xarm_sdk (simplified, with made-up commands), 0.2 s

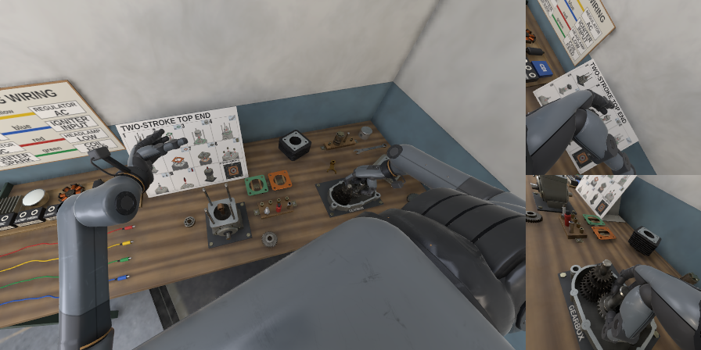R 268 -542 52, -20 14 -97, 93 35 -14, 17, tips 17 23 108, 26 68 110, 6 45 64, -14 43 56. L 549 -1 356, 37 -92 -10, -83 -38 40, 96, tips 17 13 122, 29 -106 123, 6 -107 125, -18 -107 121. Base. Camera 112 -34 739, 48 -27 -83, -48 -88 0
right.set_servo_cartesian([268.5, -542.4, 52.0, -171.9, -11.4, 108.8])
right.set_gripper_position(148)
right.move_thumb(17.4, 23.1, 108.4)
right.move_index(25.8, 67.8, 109.7)
right.move_middle(5.6, 44.6, 63.6)
right.move_ring(-13.5, 42.6, 56.3)
left.set_servo_cartesian([548.9, -0.6, 356.3, 104.6, -65.7, 8.6])
left.set_gripper_position(850)
left.move_thumb(16.8, 12.6, 122.0)
left.move_index(29.1, -106.0, 123.5)
left.move_middle(5.6, -106.9, 124.6)
left.move_ring(-18.0, -107.0, 121.0)
base.move(0.0, 0.0, 0.0)

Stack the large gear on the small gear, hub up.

right.set_servo_cartesian([268.6, -542.1, 51.7, -171.9, -11.5, 108.8])
right.set_gripper_position(183)
right.move_thumb(17.4, 20.6, 107.9)
right.move_index(26.8, 72.3, 109.7)
right.move_middle(5.6, 43.6, 69.1)
right.move_ring(-13.5, 41.6, 60.8)
left.set_servo_cartesian([549.0, -0.5, 356.3, 104.6, -65.7, 8.6])
